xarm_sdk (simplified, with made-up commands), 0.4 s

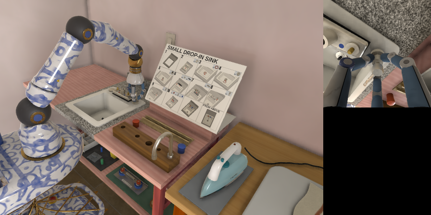R 557 -11 766, -1 0 -100, 4 -100 0, 16, tips 0 -15 146, 14 8 146, -14 9 146. Base. Camera -183 -779 1340, 68 53 -51, 65 -76 6
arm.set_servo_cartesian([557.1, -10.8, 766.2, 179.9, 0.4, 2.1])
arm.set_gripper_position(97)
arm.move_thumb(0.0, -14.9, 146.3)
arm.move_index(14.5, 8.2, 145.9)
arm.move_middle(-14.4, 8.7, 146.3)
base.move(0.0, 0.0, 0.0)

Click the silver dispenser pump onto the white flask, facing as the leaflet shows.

arm.set_servo_cartesian([557.8, -11.0, 748.6, 179.9, 0.3, 2.1])
arm.set_gripper_position(6)
arm.move_thumb(0.0, 4.8, 135.0)
arm.move_index(-8.7, -5.3, 130.1)
arm.move_middle(10.0, -5.8, 129.2)
